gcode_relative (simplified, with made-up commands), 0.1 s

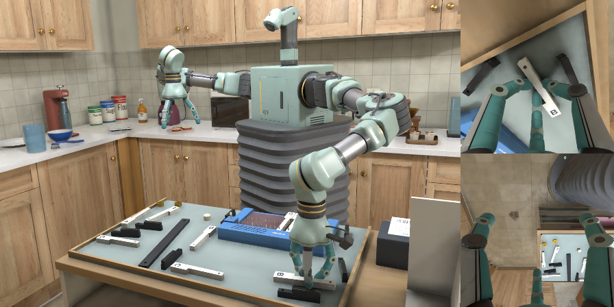R 375 -252 277, 0 0 -100, 0 100 0, 142, tips 0 -82 147, 71 41 147, -71 41 147. L 468 558 29, 0 0 -100, 81 59 0, 17, tips 0 18 146, 14 -8 145, -13 -8 146. Base. Camera 1037 1127 505, -53 -81 -23, -83 56 -4

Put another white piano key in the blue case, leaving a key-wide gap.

T2 G91 G1 X-3.3 Y-8.4 Z12.7 A0.0 B0.0 C-2.7 S2.0
